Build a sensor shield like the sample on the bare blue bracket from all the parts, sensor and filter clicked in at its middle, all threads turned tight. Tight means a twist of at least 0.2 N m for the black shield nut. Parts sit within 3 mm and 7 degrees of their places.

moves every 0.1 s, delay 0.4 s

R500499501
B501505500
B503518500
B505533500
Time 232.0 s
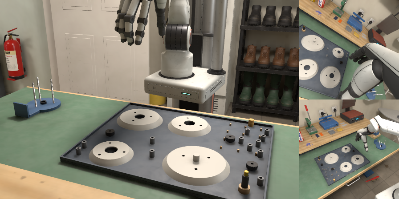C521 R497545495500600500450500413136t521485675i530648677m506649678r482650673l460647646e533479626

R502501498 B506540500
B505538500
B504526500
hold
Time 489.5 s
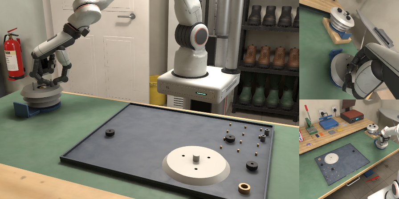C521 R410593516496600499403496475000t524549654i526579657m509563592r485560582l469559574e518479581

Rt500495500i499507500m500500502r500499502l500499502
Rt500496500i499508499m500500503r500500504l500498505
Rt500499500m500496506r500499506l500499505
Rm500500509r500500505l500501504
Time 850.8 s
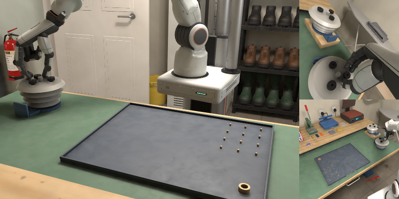C521 R397584521501600499402501478032t522540677i534594678m509594678r486557593l470556584e512481581

R501499500500479500500
R501499500499478500500
R500500500499478500500
R500499500499480500500
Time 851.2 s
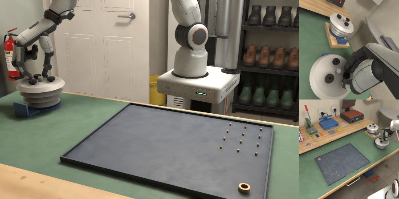C521 R397584521501600500414501449032t522540677i534594678m509594678r486557593l470556584e510482583

R501499500499484499500
R501499500499491499500
R501499500
hold
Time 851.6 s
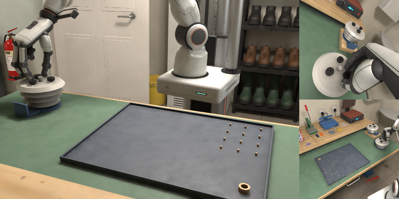C521 R397584521500600501434501425032t522540677i534594678m509594678r486557593l470556584e505484584

hold
Rt500504500i500498501m500496500
Rt500506500i500496501m500495500
Ri500495500m500495500
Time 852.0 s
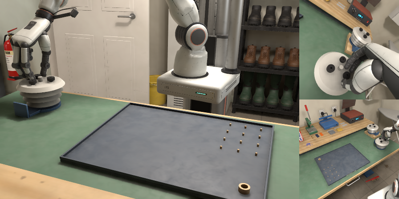C521 R397584521501600500444501417032t522540677i534594678m509594678r486557593l470556584e503485584

Rt500500499i500493500m500495500
Ri500493500m500495500
Ri500494500m500495500
Ri500493499m500495500
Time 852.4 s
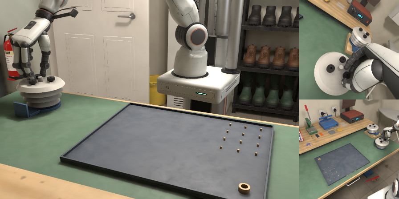C521 R397584521501600500443501418025t522543677i534590679m509589678r486557593l470556584e503485584

Rt500500501i500493500m500495500
Ri500499500m500495500
Rt500506499i499497499m500497499
Rt502518495i498492496m500493496r500501497l501500497
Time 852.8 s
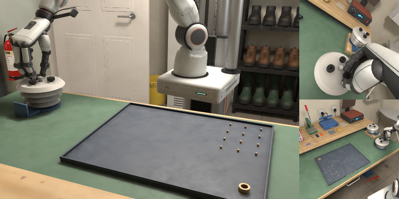C521 R397584521501600500443501418020t521542676i534583678m509583678r486557593l470556584e503485584

Rt503528490i497486494m499488493r500500496
Rt502521494i497489496m500491495r500500496l501501496
Rm500491495r500500496l501501496
Rt503523493i497488496m500489495r500500496
Rt504526491i497486495m499488494r500501496l500501497
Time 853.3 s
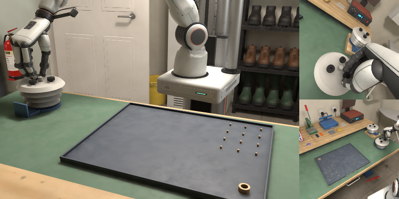C521 R397584521501600500443501418016t521544676i534581678m509581678r486557592l470556583e503485584

Rt504528491m499487494r500501496l500501497
R501498501500501500500r499501496l500501497
R501498501500507500500r499501496l500501497
R501499501500513500500
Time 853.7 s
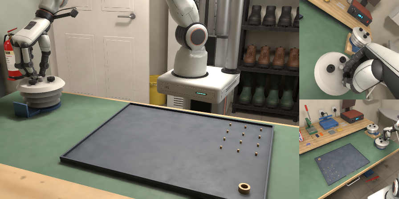C521 R397584521501600500444501417015t521544676i534580678m509581678r486557587l470557578e503485584

R501499501500516500500i497486494r500501497l500501498
R501498501500516501500t505520494i498489496m499490495r500502498l500501498
R501498501500516501500t506521493m499488494r500502498
R501499501500516500500t507524492i497488496m499486494
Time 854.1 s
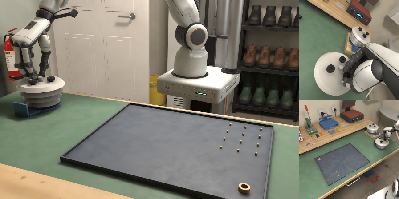C521 R397584521501600500438501421015t520545676i534580678m509581678r486558582l469559574e505484584

R500499501500516500500t508527491i496487495m498484492r499501499
R501498501501516500500t509527491
R501498501501515500500t510528490i497488495
R501498500500516500500t510523493i498490496m500486494
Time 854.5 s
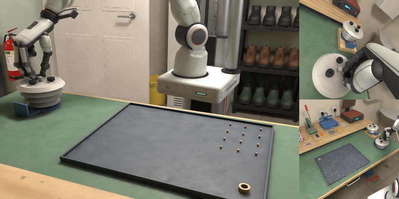C521 R397584521501600499421500438015t518545676i535579678m509583678r486560580l469560572e509482583

R500498501500516500500t507519495i498492497m500488495r500501499
R500498501500516500500t507517495i498493497
R501498501500516500500t508520494i497492497m500487494r500501500
R501499500500516500500t508524492i497490496m500486493
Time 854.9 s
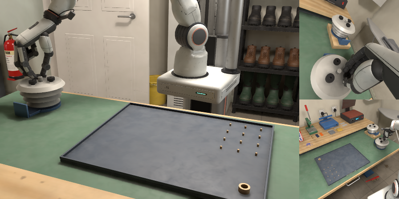C521 R397584521501600498409501458013t520546675i534578677m508582678r485561579l469560572e511481582

R501499501500516500500t509526491i497489496m500484493
R502499501500516501500m499483492
R501499501500516500500
R501499501500516500500t510526491
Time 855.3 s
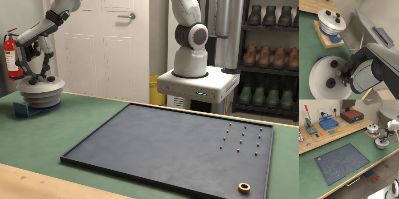C521 R397584521501600497402501480013t519546676i534578677m509583678r486561579l469560572e512481580

R501499501500516500500
R502499501500516500500
R502499501500516500500
R502499500500515500500
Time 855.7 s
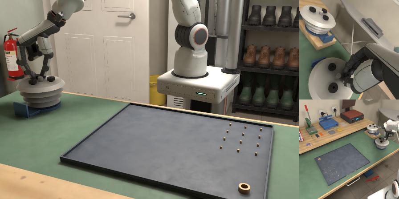C521 R397584521500600496400500504013t518546675i534578677m509583678r486561579l469560572e512482578

R501499500500509500500
Rt512526491
hold
hold
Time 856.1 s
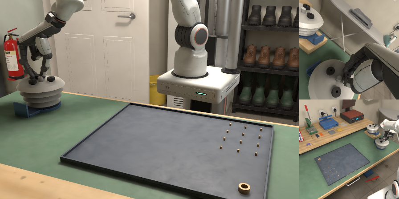C521 R397584521498600496404499526013t518546675i534578678m509583678r486561579l469560572e511483575

Rt507518495i498492497m499488495
Rt502505499i499498499m500496499
Rt500499500i500501500m500501500
Rt500499500i500501500m500501500
Rt501498500i500502500m500502500
Rt501498500i500502500m500502500
Rt501494500i500509500m500508499r500499502l500499502
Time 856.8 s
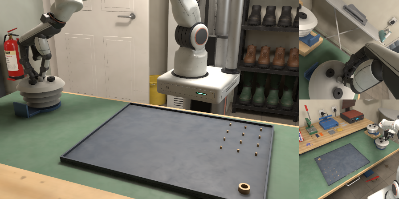C521 R397584521498600496405499531014t519545676i534579678m508583679r486561579l469560572e510484574

Rt501493500i500513500m501510499r500498506l501498505
R501499501t501496500i499512500r501495507l502495506
Rt501500501i499506500m500502500r500498508l501499505
Rl500499503
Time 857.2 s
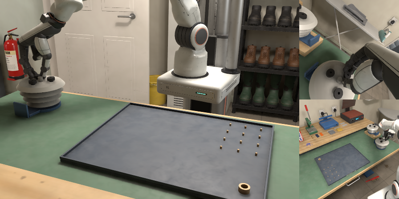C521 R397584521498600496405499531020t520543676i534582678m508586679r486561579l469560572e510484574

R501498501i500499500r500500506l500500502
R501498501500499500500r500500503l500500502
R501498501500493500500r500500503l501500502
R500499501501485500500r500500502l501500502
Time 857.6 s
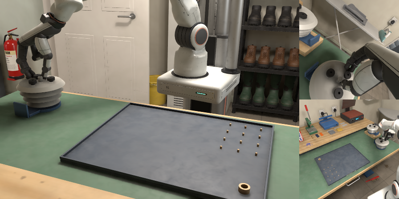C521 R397584521498600496405500531035t521538676i533594678m509595678r486557588l469556579e510484574

R500499501501478500500l500500502
R501500500500474500500l500500503
R501499501500474500500
R501499501500475500500
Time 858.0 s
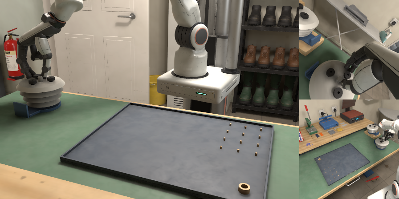C521 R397583521499600496403500524033t521539677i534593678m509594678r486557592l469556581e511483576

R500498501500477500500l501499501
R500499501500479500500
R501499501499480500500
R501499501499480500500
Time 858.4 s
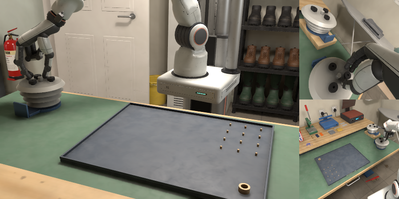C521 R397584521500600499401500487033t521539677i534593678m509594678r486557594l469556584e512481580

R501499501499480500500
R501499500500480500500
R500499500500478500500
R501499500499477500500
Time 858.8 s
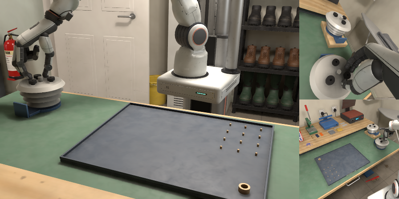C521 R397584521501600500410501456033t521539677i534593678m509594678r486557594l470555585e511481583

R500499500499479500500
R501499500499483500500
R501499500499490499500
hold
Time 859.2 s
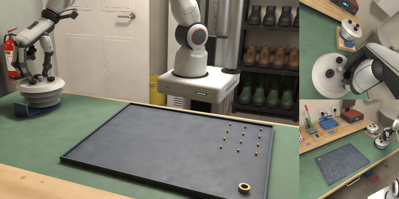C521 R397584521500600501428501430033t521539677i534593678m509594678r486557594l470555585e506483584

hold
hold
R500499501t500504500i500498500m500498500
Rt500506500i500496500m500496500
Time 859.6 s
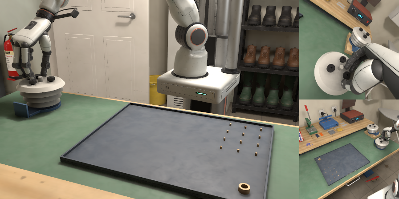C521 R397584521500600501445501417033t521539677i534593678m509594678r486557594l470555585e503485584

Ri500496500m500495500
R501499501t500500499i500496500m500495500
Rt500500499i500496500m500495500
Ri500496500m500495500
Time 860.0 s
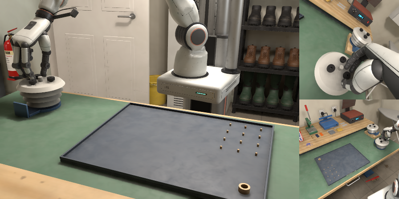C521 R397584521501600500444501417029t521542677i534591678m509592678r486557594l470555585e503485584

Rt500499500i500496500m500495500
Ri500495500m500495500
Ri500495500m500495500
Ri500495500m501500500
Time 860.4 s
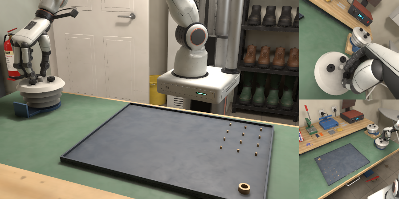C521 R397584521501600500444501417023t521542676i534586678m509586678r486557594l470555585e503485584

Rt500505499i500498499m500498499l500500499
Rt501517496i498493497m500493496r500501497l500501497
Rt502527492i497489495m499487494r500500496l501500496
Rt502521494i498490496m499489495r500500496l501501496
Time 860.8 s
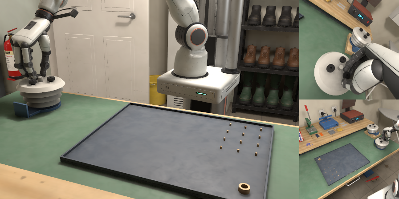C521 R397584521501600500444500417020t521541676i534582678m509582678r486557594l470555585e503485584

Rr500500496l501501496
Rr500500496l501501496
R501498501500501500500i498490497m500490496r500500496
R501499501500507500500r499501496l500501497
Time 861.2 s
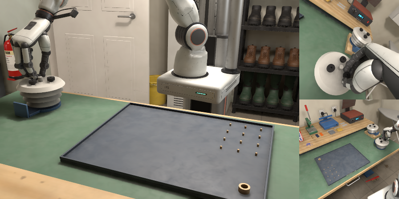C521 R397584521501600500444501417016t521544676i533581678m509581677r486557590l470556581e503485584

R501499501500512500500r499501496l500501497
R501499501500515500500t502521494m499489495r499501496l500501497
R501499501501516501500t503524493i498489496m499487494r500501497l500501497
R501499501501516501500t504521494i498491497m499488495r500501497
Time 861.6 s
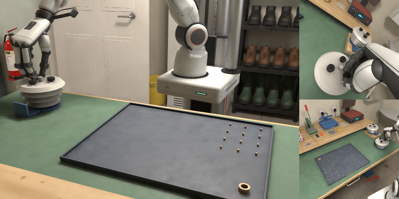C521 R397584521501600500441501420016t521544676i534581678m509582678r486557585l470557577e504484584

R501499500500515500500t505523493i498489496m499487494r500502498l500501498
R500498500500515500500t506525491i497488495m499485493
R500498501500515500500t507519495i498492497m499488495r499502499l500501499
R500499501500515500500t508518495m500489495r499502499
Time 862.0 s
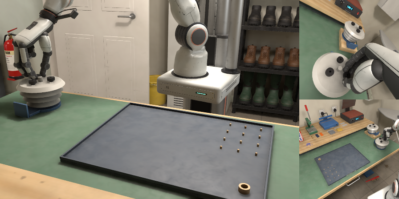C521 R397584521501600500424501435014t519545676i534580678m509582678r486558581l469559573e508483583

R501498501500516500500
R501498501500516500500t509520494
R501499501500516500500t509518495
R501499501500516500500t510521494i497491497m498487494
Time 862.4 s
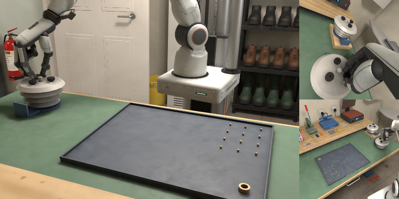C521 R397584521502600499411501454013t517545676i534579677m509581678r486560579l469560572e510482583

R501499500500516500500t509520494i497492497m498488494
R501499501500516500500t509522493i497491496m499487494
R501499501500516500500t510524492i497490496m500486493
R501499501500516500500t510527491i497488495m500485493
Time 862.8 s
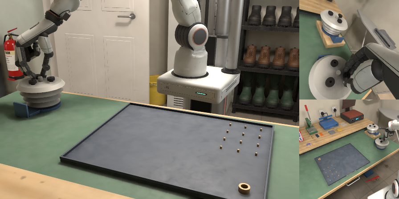C521 R397584521501600498403501476013t518545676i534579677m509582678r485561579l469560572e512481581

R501499501500516500500
R501499501500516500500t511527491
R501499501500516500500t512527491m498484492
R501499500500512500500
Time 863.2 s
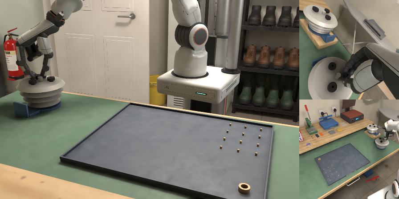C521 R397584521501600497400501499013t518546676i533579677m509582678r485561579l469560572e512482579

R501499500500508499500
R501499501500506499500
R501499501500505500500t513527491
R501499501501506500500
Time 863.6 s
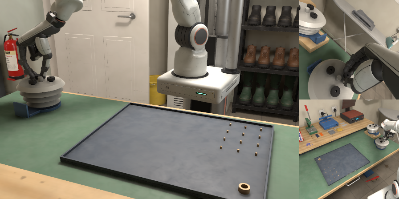C521 R397584521500600496402500520013t517546676i533579677m508582678r485561579l469560572e511483576

R501499501500506500500
R501499501500504500500
R501499501500500500500t514528491
hold
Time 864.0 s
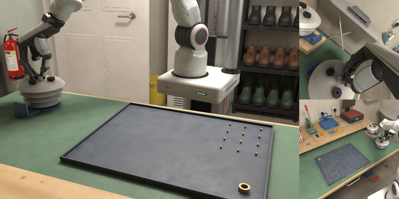C521 R397584521500600497404501527013t517546676i533579677m507582678r485561579l469560572e510484575

hold
hold
hold
Rt511525492i498489496m500486494
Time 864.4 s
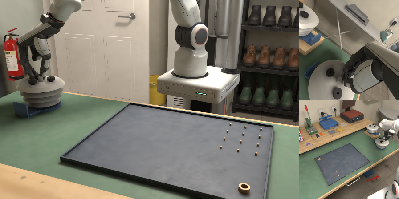C521 R397584521500600497404501529013t519546676i533579677m507581677r485561579l469560572e510484574

Rt505511497i499495498m500494497
Rt500499500i500501500m500501500
hold
R501498500t500498500i499502500m500501500
Rt501498500i500502500m500502500
Rt501497500i500504500m500504500
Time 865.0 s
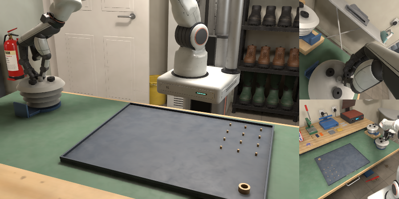C521 R397584521500600497404501529014t519545676i534580677m507582678r485561579l469560572e510484574

Rt501494500i500512500m501510500r500498506l501498505
Rt501496501m501510500r500498505l500498504
Rt501499501i500508501m501506500r500497510l501497508
Rt501501500r500499506l500499503
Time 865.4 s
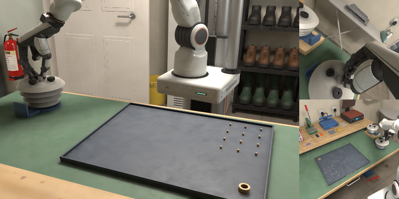C521 R397584521500600497404501529020t520542676i534583677m507585678r485561579l469560572e510484574

Rr500500505l502497505
Rr500500503l501498504
R500499501500495500500r500500503
R500499501500488500500r500500503
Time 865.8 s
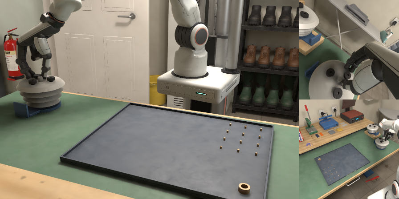C521 R397584521500600497404501529034t520539677i534594678m508594678r486558589l469557579e510484574

R501498501500482501500r500499502l501501502
R501498501500476501500
R501499501500474500500
R500499501500474500500
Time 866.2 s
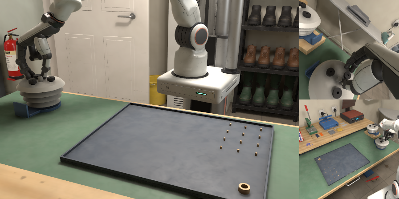C521 R397584521500600497402501521033t521539676i534594678m508594678r486558592l470555583e510483575

R501499501500476501500
R501498501499479501500
R500498500499480500500
R500499501499480500500
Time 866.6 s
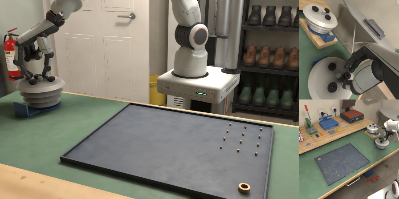C521 R397584521501600499401501484033t521539676i534594678m508594678r486557594l470555584e512482580

R501499501499480500500
R501499501499480500500
R500499500500479500500
R501499500500477500500
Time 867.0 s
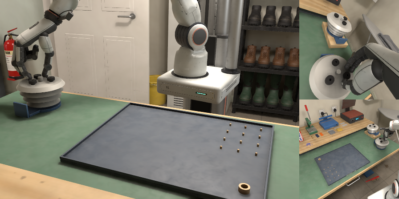C521 R397584521501600500411501454033t521539676i534594678m508594678r486557594l470555584e510482582

R500498500499479500500
R501499500499483499500
R501499501499489499500
hold
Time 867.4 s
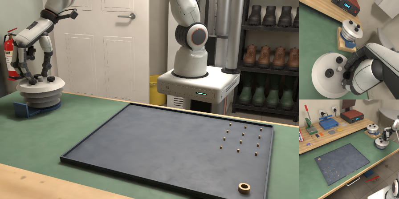C521 R397584521500600501431501428033t521539676i534594678m508594678r486557594l470555584e506483584

hold
Rt500501500i500498500m501499500
Rt500504500i500494500m501495500
R501500500m500495500
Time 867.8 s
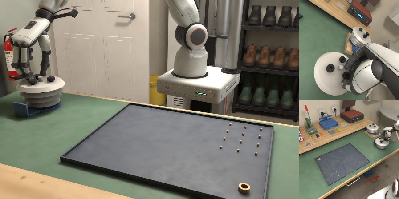C521 R397584521501600500444500417033t521539676i534594678m508594678r486557594l470555584e503485584

Rt500504500i500494500m500495500
Rt500499500i500494500m500495500
Ri500494500m500495500
Ri500494500m500495500
Ri500494500m500495500
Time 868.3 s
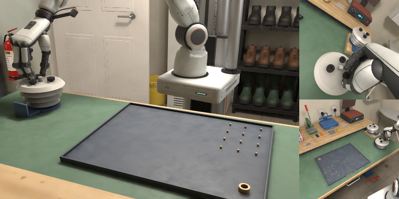C521 R397584521501600500444500417026t521542676i534588678m509590678r486557594l470555584e503485584

Ri500496500m500495500
Ri500499499m500495500
Rt501509498i499494498m499496498r500500499l500500499
Rt502521495i498489496m499492496r500500496l500500497
